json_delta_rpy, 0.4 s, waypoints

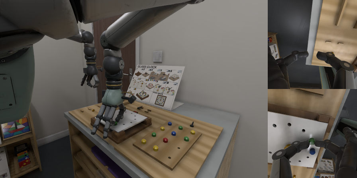R 371 -68 55, -1 1 -100, -96 -27 0, 11, tips 0 -16 129, 23 82 142, 0 13 130, -23 92 138. L 485 324 126, 0 -1 -100, 7 -100 1, 18, tips 0 19 129, 23 -103 129, 0 -17 130, -23 -102 129. Base. Camera 93 -452 303, 69 69 -22, 71 -71 0

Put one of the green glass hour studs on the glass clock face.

{"right": {"position": {"x": 0.6, "y": -1.5, "z": 4.5}, "rotation": {"roll": 0.0, "pitch": 0.0, "yaw": 0.1}, "grip": 0.10, "thumb": {"thumb_x": 0.0, "thumb_y": -1.0, "thumb_z": 0.0}, "index": {"index_x": 0.0, "index_y": -0.4, "index_z": 0.2}, "middle": {"middle_x": 0.0, "middle_y": 0.5, "middle_z": -0.3}, "ring": {"ring_x": 0.0, "ring_y": -0.3, "ring_z": 0.5}}, "left": {"position": {"x": 0.0, "y": -0.4, "z": 0.1}, "thumb": {"thumb_x": 0.0, "thumb_y": -0.1, "thumb_z": 0.0}, "index": {"index_x": 0.0, "index_y": -0.1, "index_z": -0.1}, "middle": {"middle_x": 0.0, "middle_y": 0.5, "middle_z": 0.2}, "ring": {"ring_x": 0.0, "ring_y": -0.6, "ring_z": -0.6}}, "base": {"forward": 0.8, "left": -0.1, "turn_left": 0.1}}
